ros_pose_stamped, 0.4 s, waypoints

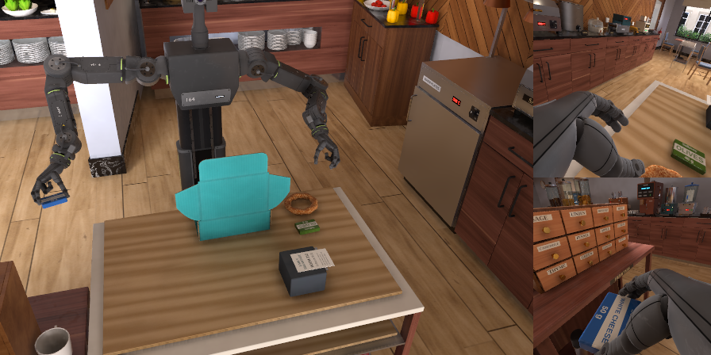R 469 -569 159, 68 14 -72, 26 -96 5, 71, tips 13 -4 105, 20 80 106, 5 80 106, -8 36 47, -18 35 42. L 499 358 160, 58 -50 -64, -63 -78 4, 44, tips 13 -11 105, 20 -67 106, 5 -67 105, -8 -34 56, -18 -33 50. Base. Camera 1822 -268 1073, -79 24 -56, 28 96 2
right_pose: {position: {x: 0.4690, y: -0.5685, z: 0.1587}, orientation: {x: -0.917, y: -0.133, z: -0.374, w: 0.025}}
right_gripper: {position: 0.0712}
right_thumb: {thumb_x: 0.0129, thumb_y: -0.0038, thumb_z: 0.1051}
right_index: {index_x: 0.0196, index_y: 0.0801, index_z: 0.1057}
right_middle: {middle_x: 0.0048, middle_y: 0.0799, middle_z: 0.1055}
right_ring: {ring_x: -0.0085, ring_y: 0.0362, ring_z: 0.0471}
right_little: {little_x: -0.0183, little_y: 0.0349, little_z: 0.0424}
left_pose: {position: {x: 0.4994, y: 0.3583, z: 0.1599}, orientation: {x: 0.857, y: -0.294, z: 0.392, w: 0.157}}
left_gripper: {position: 0.0441}
left_thumb: {thumb_x: 0.0127, thumb_y: -0.0108, thumb_z: 0.1045}
left_index: {index_x: 0.0196, index_y: -0.0675, index_z: 0.1056}
left_middle: {middle_x: 0.0053, middle_y: -0.0674, middle_z: 0.1054}
left_ring: {ring_x: -0.0083, ring_y: -0.0335, ring_z: 0.0559}
left_little: {little_x: -0.0181, little_y: -0.0330, little_z: 0.0502}
base: {forward: 0.0000, left: 0.0000, turn_left: 0.000}

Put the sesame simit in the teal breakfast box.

right_pose: {position: {x: 0.5141, y: -0.4258, z: 0.1740}, orientation: {x: -0.877, y: -0.287, z: -0.369, w: 0.110}}
right_gripper: {position: 0.0559}
right_thumb: {thumb_x: 0.0131, thumb_y: 0.0127, thumb_z: 0.1073}
right_index: {index_x: 0.0194, index_y: 0.0702, index_z: 0.1066}
right_middle: {middle_x: 0.0046, middle_y: 0.0706, middle_z: 0.1053}
right_ring: {ring_x: -0.0086, ring_y: 0.0360, ring_z: 0.0470}
right_little: {little_x: -0.0180, little_y: 0.0349, little_z: 0.0423}
left_pose: {position: {x: 0.5327, y: 0.3333, z: 0.0906}, orientation: {x: 0.875, y: -0.272, z: 0.371, w: 0.152}}
left_gripper: {position: 0.0442}
left_thumb: {thumb_x: 0.0128, thumb_y: -0.0106, thumb_z: 0.1045}
left_index: {index_x: 0.0196, index_y: -0.0673, index_z: 0.1056}
left_middle: {middle_x: 0.0054, middle_y: -0.0670, middle_z: 0.1053}
left_ring: {ring_x: -0.0083, ring_y: -0.0336, ring_z: 0.0560}
left_little: {little_x: -0.0179, little_y: -0.0333, little_z: 0.0508}
base: {forward: -0.0001, left: -0.0001, turn_left: 0.000}
